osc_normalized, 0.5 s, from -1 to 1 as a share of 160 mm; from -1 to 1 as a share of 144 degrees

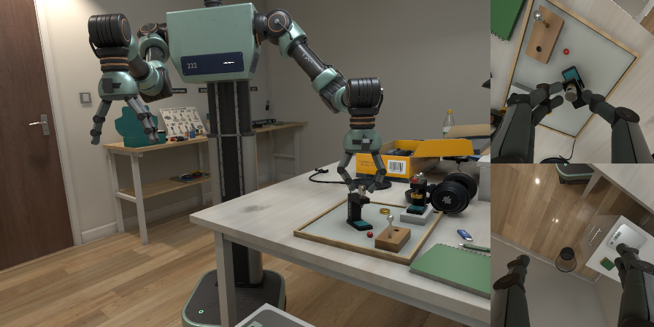R 615 -85 1037, 0 0 -100, 0 100 0, 126, tips 0 -75 146, 12 74 147, -12 74 147. L 456 467 874, 0 0 -100, -9 -100 0, 27, tips 0 23 145, 12 -22 146, -12 -21 146. Base. Camera 1317 338 1108, -96 -19 -19, -18 98 -6

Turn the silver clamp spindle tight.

[0.000, 0.000, 0.000, 0.000, 0.000, 0.000, -1.00, 0.000, 0.000, 0.000, 0.000, 0.000, 0.000, 0.000, 0.000, 0.000, 0.004, 0.002, 0.001, 0.002, 0.000, 0.234, 0.69, 0.000, -0.006, 0.000, 0.000, 0.008, 0.000, 0.000, 0.007, 0.002, 0.000, 0.000, 0.000]
